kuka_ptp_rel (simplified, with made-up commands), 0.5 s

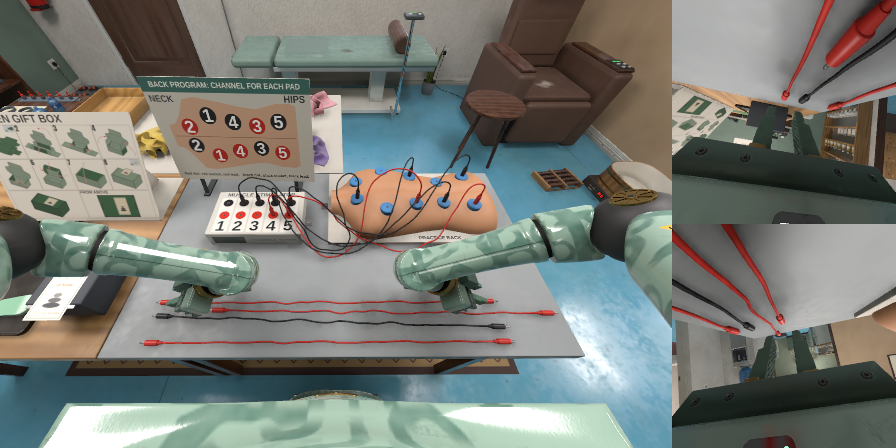R joints 78 31 -123 105 115 -144 55, 347 -323 51, 0 -82 -57, 100 1 -1, 24. L joints 75 39 -121 108 109 -146 53, 341 362 50, 0 82 -57, -100 0 0, 24. Torso joints 366. Base. Head 0 53. Camera 131 0 595, 61 0 -79, 0 -100 0

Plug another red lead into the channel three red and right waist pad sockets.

R: PTP_REL {A1 -5.41, A2 5.29, A3 2.76, A4 -1.99, A5 -10.52, A6 2.76, A7 -7.01}
R: GRIP(21.0)
L: PTP_REL {A1 -6.08, A2 5.26, A3 4.24, A4 -3.57, A5 -12.53, A6 5.52, A7 -10.39}
L: GRIP(21.0)
